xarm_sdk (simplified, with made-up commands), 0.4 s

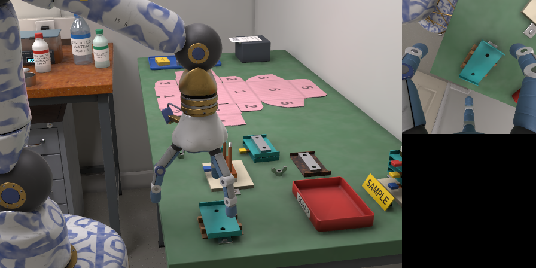R 366 -40 922, 0 1 -100, 100 0 0, 138, tips 0 -77 146, 67 38 146, -66 38 147. Base. Camera 253 -830 1362, 13 91 -38, 99 -15 -2
arm.set_servo_cartesian([366.1, -40.3, 922.2, 179.9, -0.3, 90.0])
arm.set_gripper_position(823)
arm.move_thumb(0.0, -77.5, 146.4)
arm.move_index(66.5, 38.3, 146.4)
arm.move_middle(-65.9, 38.2, 147.1)
base.move(0.0, 0.0, 0.0)

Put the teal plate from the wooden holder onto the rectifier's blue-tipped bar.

arm.set_servo_cartesian([363.9, -41.5, 908.4, 180.2, -0.1, 90.0])
arm.move_thumb(0.0, -77.2, 146.6)
arm.move_index(66.6, 38.4, 146.3)
arm.move_middle(-66.0, 37.7, 147.4)
base.move(0.1, 0.0, 0.0)
